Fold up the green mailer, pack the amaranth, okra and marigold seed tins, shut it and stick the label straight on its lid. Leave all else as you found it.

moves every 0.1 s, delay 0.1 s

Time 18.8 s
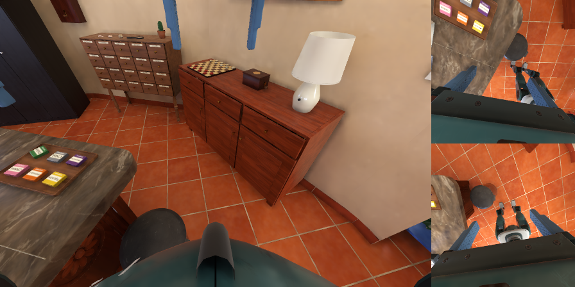C543 R501516327500600500600500500110e558476280 L397536314500600500600500499110e379498244 E500543

hold
B501500501
B502500501
hold
B502500501
B503500502
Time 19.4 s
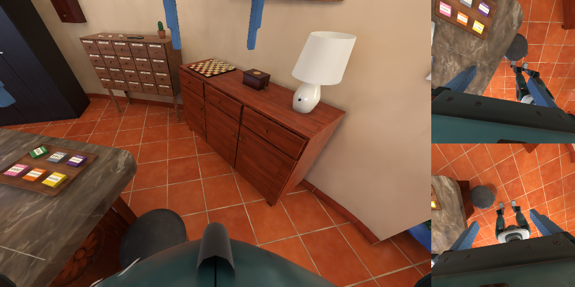C543 R501516327500600500600500500110e558475280 L397536314500600500600500499110e379498244 E500543

B503500502
B503500502
B503500502
B503500502
B504499502
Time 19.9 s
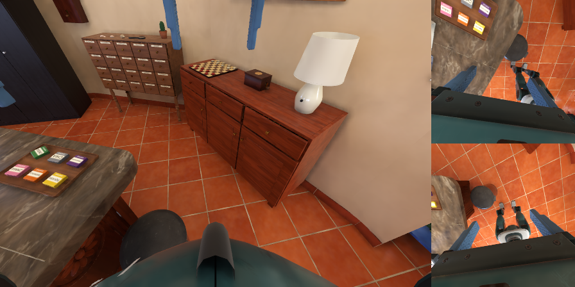C543 R501516327500600500600500500110e558475280 L397536314500600500600500499110e379498244 E500543

B504499503
B504500503
B504500503
B505500503
B505500503
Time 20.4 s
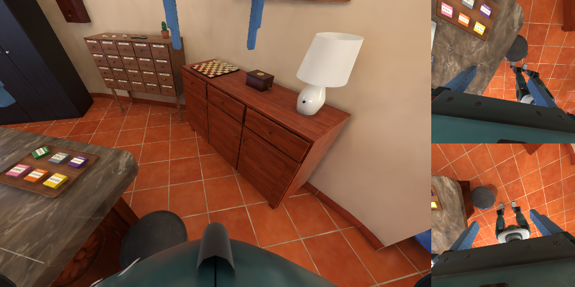C543 R501516327500600500600500500110e558475280 L397536314500600500600500499110e379498244 E500543

B505500503
B505500503
B505500503
B499500499
hold
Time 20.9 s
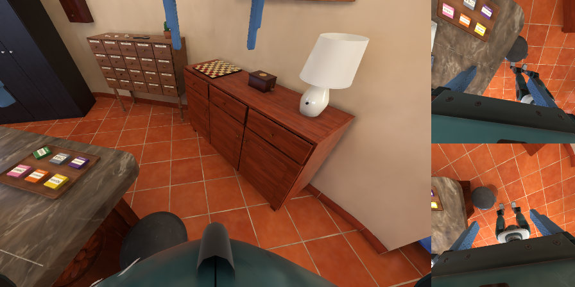C543 R501516327500600500600500500110e558475280 L397536314500600500600500499110e379498244 E500543

hold
hold
hold
hold
hold
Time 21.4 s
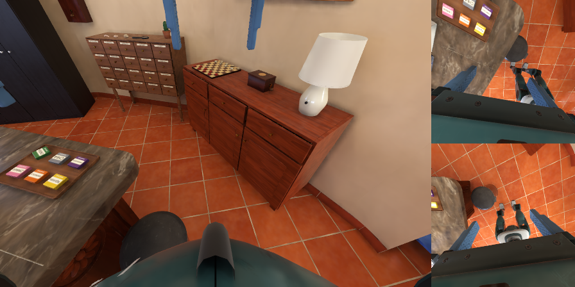C543 R501516327500600500600500500110e558475280 L397536314500600500600500499110e379498244 E500543

hold
hold
hold
hold
hold
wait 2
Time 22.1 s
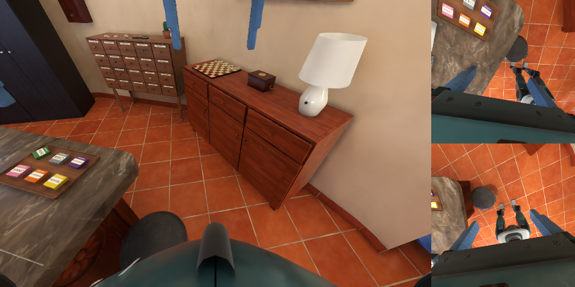C543 R501516327500600500600500500110e558475280 L397536314500600500600500499110e379498244 E500543

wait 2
B498500499
B495500497
B494500496
hold
B502499501
B505496502
